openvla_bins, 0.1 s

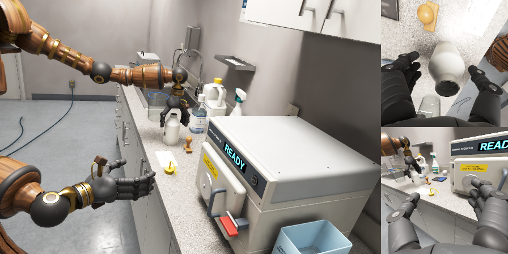R -158 127 745, 63 -22 75, 76 36 -54, 104, tips 0 -61 145, 23 60 146, 0 60 147, -23 59 147. L -82 -20 1271, -14 90 41, -85 11 -52, 100, tips 0 60 145, 23 -58 146, 0 -58 147, -23 -58 147. Camera 626, 14 -90 -41

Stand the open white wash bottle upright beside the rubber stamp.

129 128 129 128 128 128 210 128 128 128 128 128 128 128 128 128 128 128 128 130 114 121 128 128 128 203 128 128 128 128 128 128 128 128 128 128 128 128
